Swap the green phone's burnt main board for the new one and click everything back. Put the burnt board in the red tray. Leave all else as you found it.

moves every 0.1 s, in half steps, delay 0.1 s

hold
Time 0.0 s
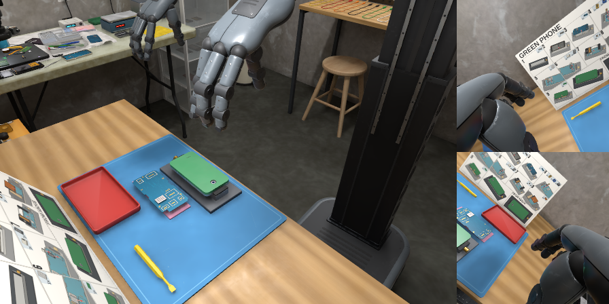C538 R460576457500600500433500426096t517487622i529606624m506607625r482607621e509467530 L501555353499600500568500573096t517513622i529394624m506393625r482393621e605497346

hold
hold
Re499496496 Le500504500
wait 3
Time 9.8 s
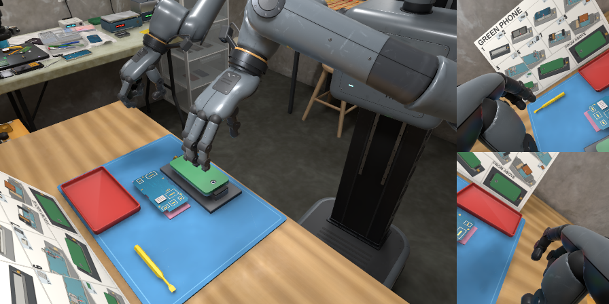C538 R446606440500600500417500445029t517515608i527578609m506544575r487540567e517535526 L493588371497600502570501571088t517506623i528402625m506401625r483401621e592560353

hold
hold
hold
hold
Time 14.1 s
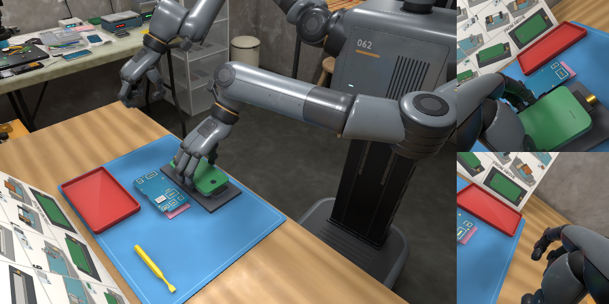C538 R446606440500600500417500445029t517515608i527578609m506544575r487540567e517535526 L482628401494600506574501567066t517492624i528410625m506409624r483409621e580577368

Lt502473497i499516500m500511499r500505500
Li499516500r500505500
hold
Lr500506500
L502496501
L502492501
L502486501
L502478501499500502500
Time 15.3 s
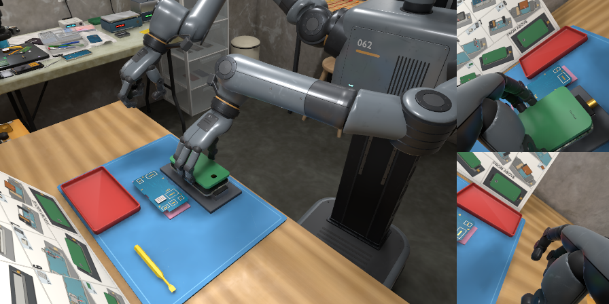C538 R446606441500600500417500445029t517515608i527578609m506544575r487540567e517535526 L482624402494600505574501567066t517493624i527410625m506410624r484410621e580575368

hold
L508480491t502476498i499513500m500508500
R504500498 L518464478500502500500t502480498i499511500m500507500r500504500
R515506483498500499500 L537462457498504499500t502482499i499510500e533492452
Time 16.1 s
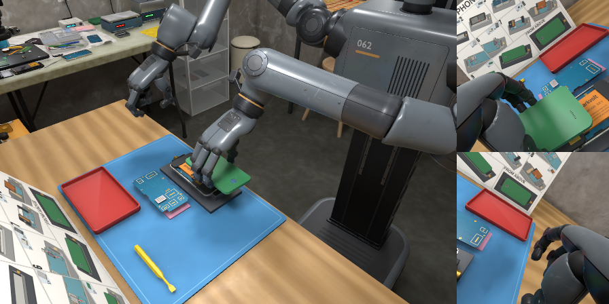C538 R455610430502600498417501445029t517515608i527578609m506544575r487540567e512542526 L497615385494600504578502563067t518494624i527411625m506410624r484410621e595573350

R571532421495500497500 L577494415498508496500i500507500m500504500r500503501e590500440
R567532424495500497500 L576494417498510496500t500485499e595500447
R567534424 L577494415498510496500t500486500r500502500e597498456
R562538432498500496500 L577494415499508497500e602498463
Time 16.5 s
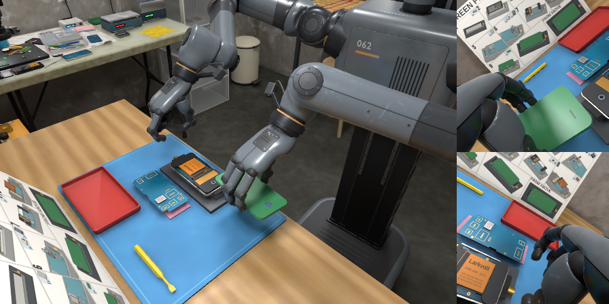C538 R470617413505600495417501445029t517515608i527578609m506544575r487540567e500566521 L514614367496600502582502557067t517494623i527410625m506410624r484410621e616573338

R553544443498500496500 L577494415499508497500r500501500e597500474
R534540462 L576494417498508496500r500502500e601494479
R518536483498498499500 L577494415498508496500
R505518496 L576492417499508497500i500506501
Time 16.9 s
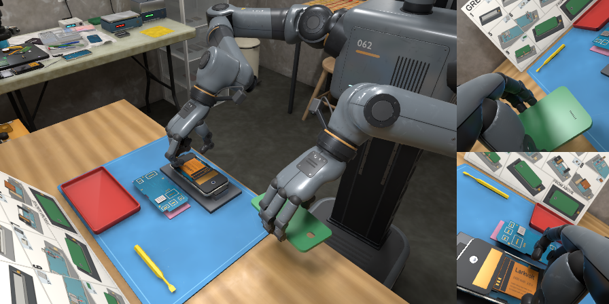C538 R478624405506600494417502445029t517515608i527578609m506544575r487540567e496577514 L528613351497600501585502553068t517494624i527411625m506410624r484410621e633573334

L575494419500508496500
R500500500 L567496428499508497500
L558496435499506497500
L546496451499504497500
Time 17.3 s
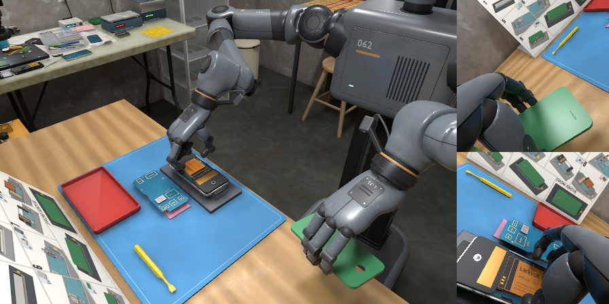C538 R479626404507600494417502444029t517515608i527578609m506544575r487540567e496579514 L545611333499600501588501548068t517494624i527410625m506410624r484410621e656570335

L533496464499504497500
L517498480
hold
L500500500
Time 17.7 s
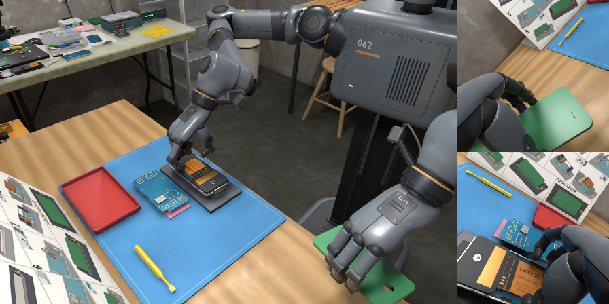C538 R479626404507600493417502444029t517515608i527578609m506544575r487540567e496579514 L549611327500600500589500546068t517494624i527410625m506410624r484410621e660569336

hold
hold
R502508497
R503516495500502500500
R504520493
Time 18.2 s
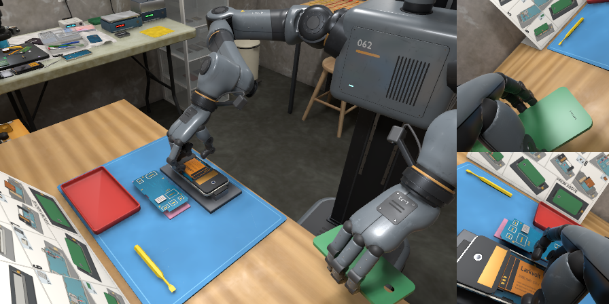C538 R479628404507600494417502445029t517515608i527578609m506544575r487540567e496580513 L549611327500600500589500546068t517494624i527410625m506410624r484410621e660569336

R504518493
R505512496
hold
hold
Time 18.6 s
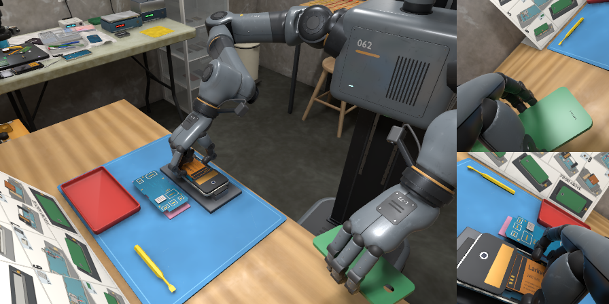C538 R479630403506600493417502445029t517515608i527578609m506544575r487540567e496582512 L549611327500600500589500546068t517494624i527410625m506410624r484410621e660569336

Rt500505500i499495500
hold
Ri499495500
Rt501501499i500498499
Rt501503499i500496498m500500498r500500498
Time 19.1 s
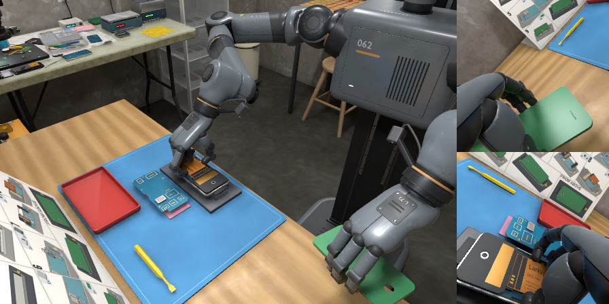C538 R479630403507600493417502445026t517517608i527575609m506544575r487540566e496582512 L549611327500600501589500546068t517494624i527410625m506410624r484410621e660569336

Rt501504499i500495498m500500497r500500497
Rm500500497r500500497
Rm500500497r500500498
Rr500501498
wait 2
R500498500
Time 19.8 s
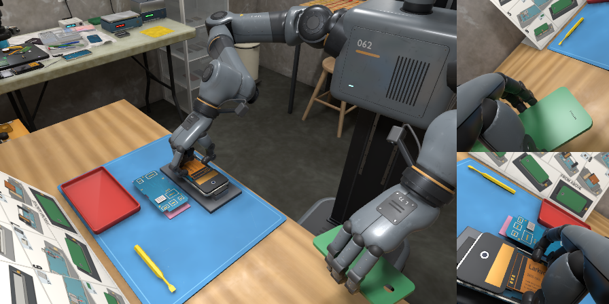C538 R479630403507600494417502445025t517517608i527575609m506544570r487541562e496582512 L549611327500600501589500546068t517494624i527410625m506410624r484410621e660569336

hold
R500496500
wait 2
Rt500505499i499494499m500500499r500500499
R500496500
Rt500506498i499493498m500500498r500500498
Rt500507498m500500498
Rt501508498i500492497m500500498
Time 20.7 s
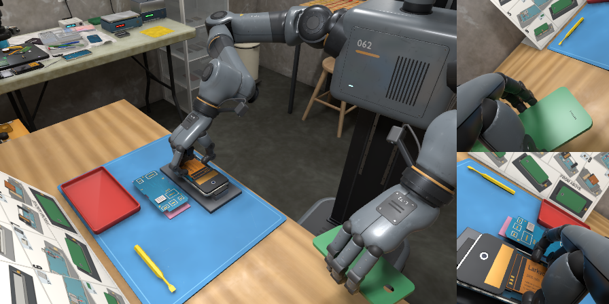C538 R479630403507600493417502445025t517517608i526575609m506544568r487541560e496582512 L549611327500600501589500546068t517494624i527410625m506410624r484410621e660569336

hold
R500498500t501509498i499490497m500501498r500501498
hold
Rt501511497i499489496m500501498
hold
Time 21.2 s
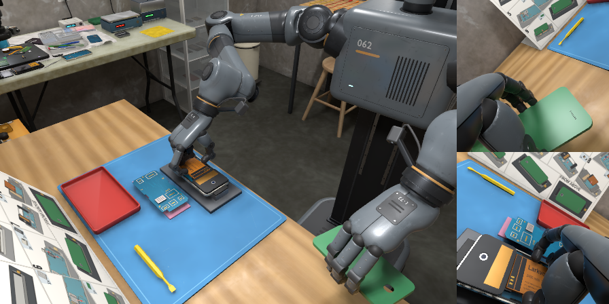C538 R479629403507600493417502445026t516518608i526574609m506545565r487542558e496582512 L549611327500600501589500546068t517494624i527410625m506410624r484410621e660569336

R500498500t501512497i499488496m500500498r500500499
hold
R499496502
R499494502
R500492500
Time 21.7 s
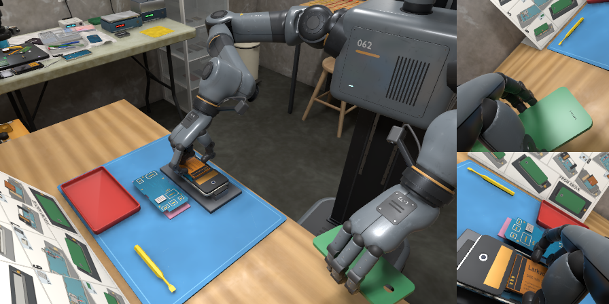C538 R479629403507600493417502445025t516518608i526574609m506545564r487542558e496582512 L549611327500600501589500546068t517494624i527410625m506410624r484410621e660569336

R500488500
R498484503t502512497r500501499
R484486518
R468492537
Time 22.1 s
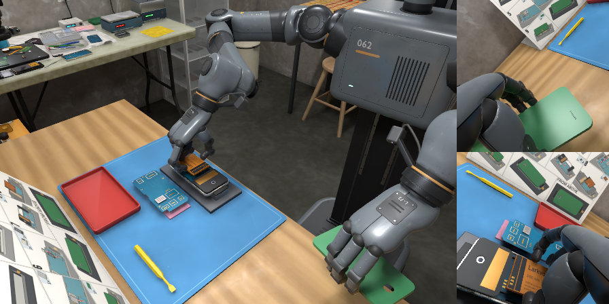C538 R478626404507600493417502445025t516518608i526574609m506545564r486543557e496579514 L549611327500600501589500546068t517494624i527410625m506410624r484410621e660569336

R450496556e522436548
R438498568e531418554
R434500575e536412545
R436506571e535418531
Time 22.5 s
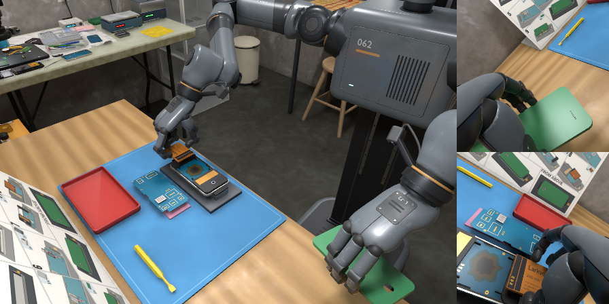C538 R466626418507600494417502445025t516518608i526574609m506545564r486543557e502564524 L549611328500600501589500546068t517494624i527410625m506410624r484410621e660569336

R449524553
R466546538
R484548518
R494538506
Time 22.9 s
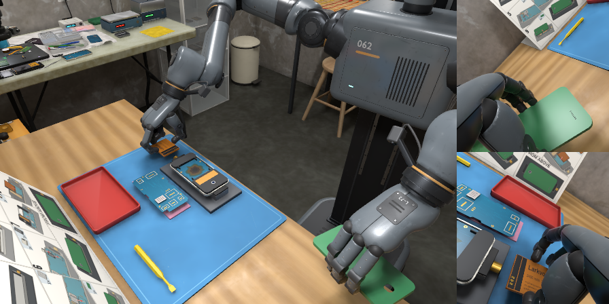C538 R458632426507600494417502445025t516518608i526574609m506545564r486543557e505558526 L549611327500600501589500546068t517494624i527410625m506410624r484410621e660569336

R500526500
R502516501
hold
hold
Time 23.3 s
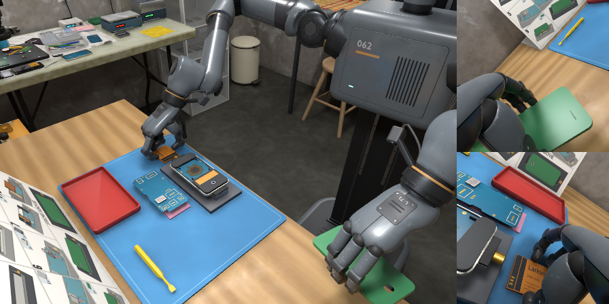C538 R458637427507600493417502445025t516518608i526574609m506545564r486543557e504562526 L549611327500600501589500546068t517494624i527410625m506410624r484410621e660569336

Rt501509498i499491497 Lt502487500i500507500r499502500
R500500500t501503499i500497499
R500498500t500499500i500501500
R500494500t500498500
R501478498t500497500i500502500
